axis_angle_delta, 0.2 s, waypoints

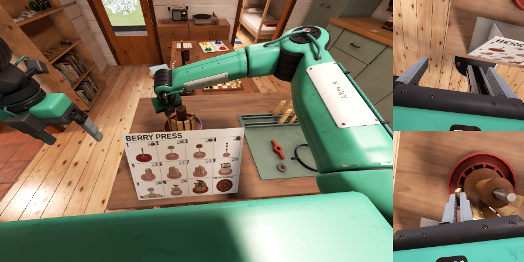R 589 96 177, 32 13 -94, 39 -92 0, 7. L 349 299 336, 0 -1 -100, 1 -100 1, 110. Base. Camera 130 -3 617, 61 -5 -79, -8 -100 0

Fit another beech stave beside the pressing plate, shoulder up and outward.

right position: 0.1 -0.2 -0.6; rotation: 0.61 0.15 -0.78 0.1; gripper: 0.0
left position: 0.0 0.0 0.0; rotation: 0.42 -0.10 -0.90 0.9
base: 0.0 0.0 0.0
